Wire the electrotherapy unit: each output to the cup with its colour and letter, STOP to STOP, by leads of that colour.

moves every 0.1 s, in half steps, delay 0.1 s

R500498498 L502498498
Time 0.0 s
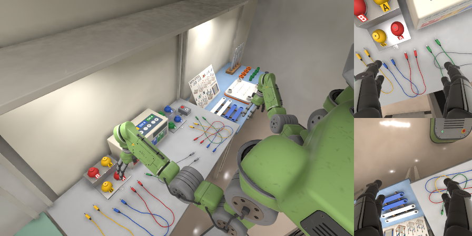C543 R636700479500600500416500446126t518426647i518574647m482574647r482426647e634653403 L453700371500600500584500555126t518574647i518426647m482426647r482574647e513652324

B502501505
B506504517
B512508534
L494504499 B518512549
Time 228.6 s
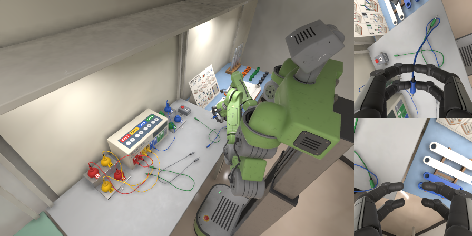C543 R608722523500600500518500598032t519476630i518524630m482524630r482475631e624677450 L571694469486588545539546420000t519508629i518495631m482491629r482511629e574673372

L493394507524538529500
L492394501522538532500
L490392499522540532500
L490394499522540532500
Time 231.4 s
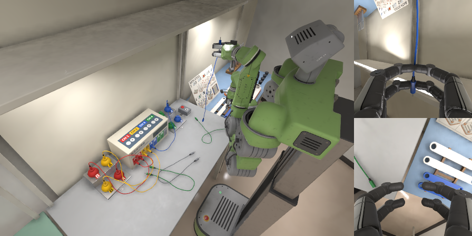C543 R608722523500600500518500598032t519476630i518524630m482524630r482475631e624677450 L555591475467522592406500467000t519508629i518495631m482491629r482511629e574651395

hold
hold
hold
hold
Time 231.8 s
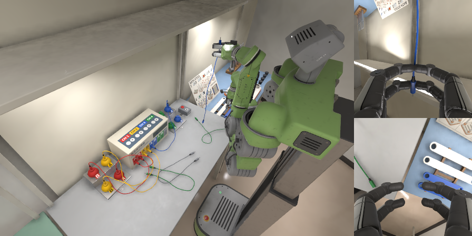C543 R608722523500600500518500598032t519476630i518524630m482524630r482475631e624677450 L555591475467522592406500467000t519508629i518495631m482491629r482511629e574651395

hold
hold
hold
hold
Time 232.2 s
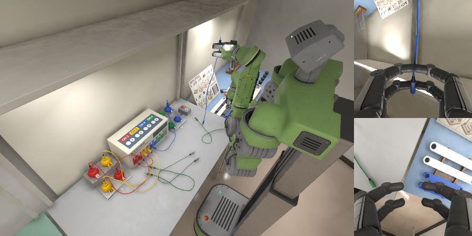C543 R608722523500600500518500598032t519476630i518524630m482524630r482475631e624677450 L555591475467522592406500467000t519508629i518495631m482491629r482511629e574651395

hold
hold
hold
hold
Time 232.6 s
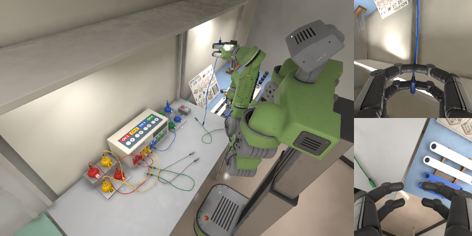C543 R608722523500600500518500598032t519476630i518524630m482524630r482475631e624677450 L555591475467522592406500467000t519508629i518495631m482491629r482511629e574651395

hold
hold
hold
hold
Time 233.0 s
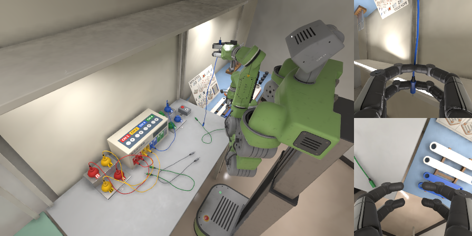C543 R608722523500600500518500598032t519476630i518524630m482524630r482475631e624677450 L555591475467522592406500467000t519508629i518495631m482491629r482511629e574651395

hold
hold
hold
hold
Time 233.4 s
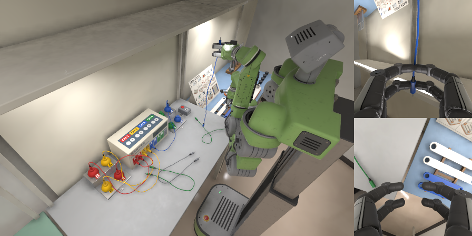C543 R608722523500600500518500598032t519476630i518524630m482524630r482475631e624677450 L555591475467522592406500467000t519508629i518495631m482491629r482511629e574651395

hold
Li500530473
hold
hold
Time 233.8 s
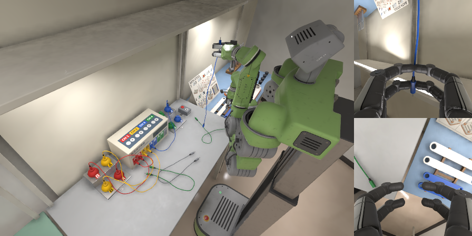C543 R608722523500600500518500598032t519476630i518524630m482524630r482475631e624677450 L555591475467522592406500467000t519508629i518496631m482491629r482511629e574651395

hold
hold
hold
hold
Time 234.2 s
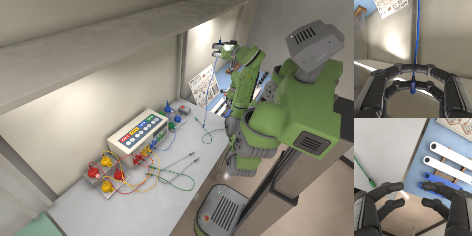C543 R608722523500600500518500598032t519476630i518524630m482524630r482475631e624677450 L555591475467522592406500467000t519508630i518496631m482491629r482511629e574651395

L490500485e492500501
Re500500502 L477504473498500498500e482510504
L463512458
L456522449496500498500
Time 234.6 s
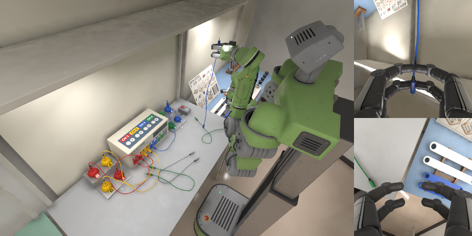C543 R608722523500600500518500598032t519476630i518524630m482524630r482475631e624677450 L552592472468523592406500467000t519508630i518496631m482491629r482511629e571653394

L453550443494500497500
L455578441490500497500
L459596438485498496500
L462600436481496492500
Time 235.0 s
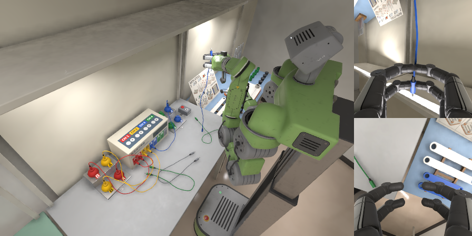C543 R608722523500600500518500598032t519476630i518524630m482524630r482475631e624677450 L542605460468528590406500467000t519508630i518496631m482491629r482511629e565663382

L460600432477494491500
L457594426475492491500
L455592423475490489500
L453590423475490489500
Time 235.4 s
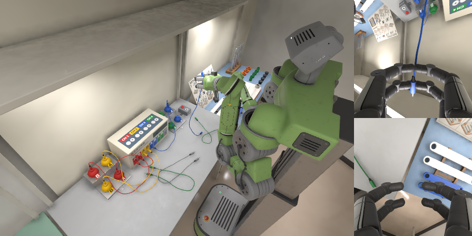C543 R608722523500600500518500598032t519476630i518524630m482524630r482475631e624677450 L533626445466544583407500462000t519508630i518496631m482491629r482511629e565671365

L453592423473488489500
L455592423471486489500
L457592422471482489500
L459592424469478490500
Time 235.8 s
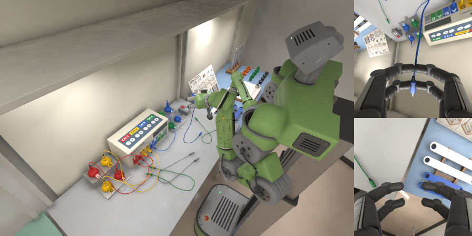C543 R608722523500600500518500598032t519476630i518524630m482524630r482475631e624677450 L523647428464562570411500454000t519508630i518496631m482491629r482511629e569675353

L461594424467476490500
L461596426465474490500
L461596428465472490500
L462598430463470490500
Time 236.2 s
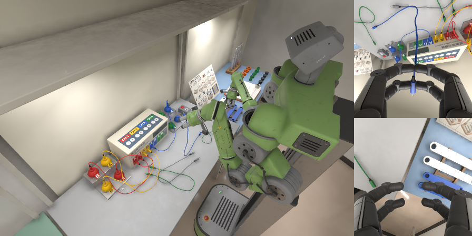C543 R608722523500600500518500598032t519476630i518524630m482524630r482475631e624677450 L514668412459579546421494440000t519508630i518496631m482491629r482511629e575677346

L463602440463470490500
L464610454463472492500
L467616474459474493500
L471622495457474493500
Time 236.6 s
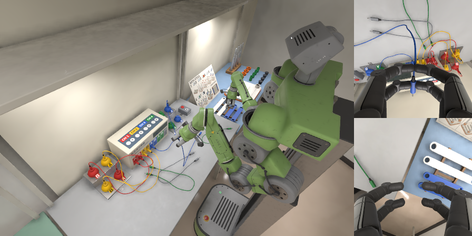C543 R608722523500600500518500598032t519476630i518524630m482524630r482475631e624677450 L506691399459590513434480428000t519508630i518496631m482491629r482511629e575680347

L476622517457476493500
L476620537459478493500
L475610559465480494500
L471598576471484495500
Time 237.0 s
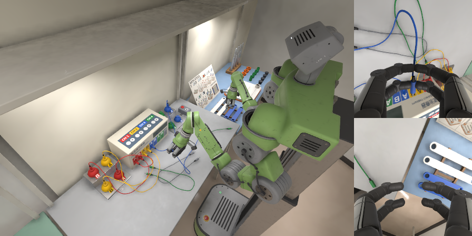C543 R608722523500600500518500598032t519476630i518524630m482524630r482475631e624677450 L501715401465592481444463426000t519508630i518496631m482491629r482511629e568682355

L462582589477488497500
L454562592486492498500
L451538580494496499500
L455520562
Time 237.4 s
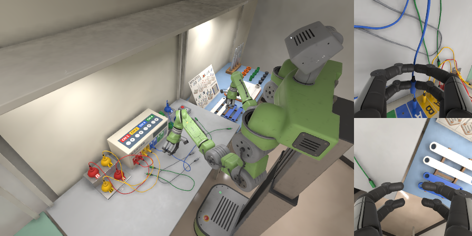C543 R608722523500600500518500598032t519476630i518524630m482524630r482475631e624677450 L493733418471587460450451429000t519508630i518496631m482491629r482511629e553681378

L464508540502502502500
L474502523
L485500514
L493500509
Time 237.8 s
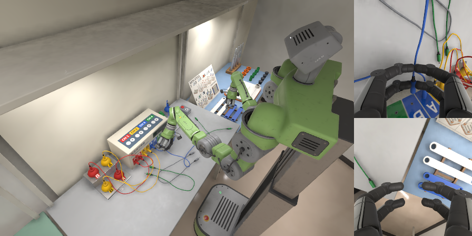C543 R608722523500600500518500598032t519476630i518524630m482524630r482475631e624677450 L484737427472587459450450429000t519508630i518496631m482491629r482511629e545678389

L496498504
hold
hold
hold
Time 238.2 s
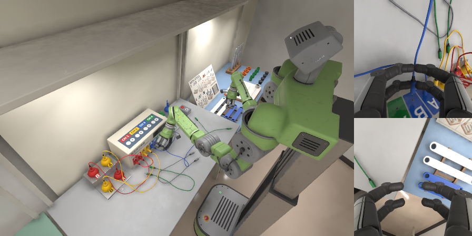C543 R608722523500600500518500598032t519476630i518524630m482524630r482475631e624677450 L484737428471587459450450429000t519508630i518496631m482491629r482511629e545678390

hold
hold
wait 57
L492498503
L483498508
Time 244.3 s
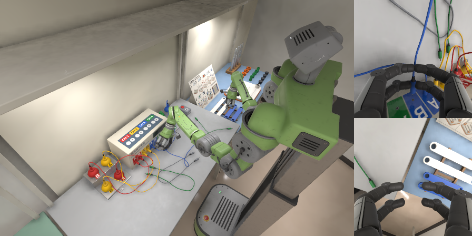C543 R608722523500600500518500598032t519476630i518524630m482524630r482475631e624677450 L484737428471587459450450429000t519508630i518496631m482491629r482511629e545678390

L481498510
L483498510
L483498510
L483498510
